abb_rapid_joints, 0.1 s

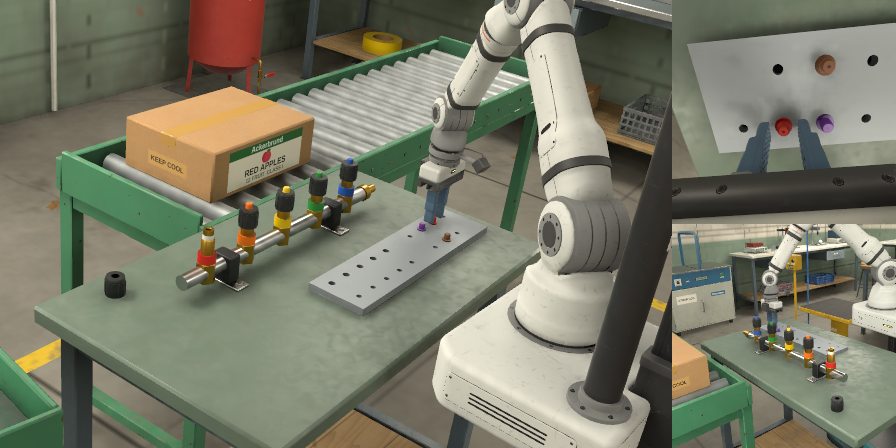R joints 35 40 107 0 33 -38, 486 -298 37, 0 0 -100, -6 100 0, 28. Torso joints 520. Base. Camera -378 1245 866, 52 -73 -45, -77 -63 12
MoveAbsJ [35.0,40.4,106.8,-0.1,33.0,-38.1], vmax, fine, tool0;
g_MoveTo 28.1;
Set_torso [520.2];
Set_base [0.0,0.0,0.0];

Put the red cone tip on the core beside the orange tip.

MoveAbsJ [35.0,40.8,106.8,-0.1,32.5,-38.1], vmax, fine, tool0;
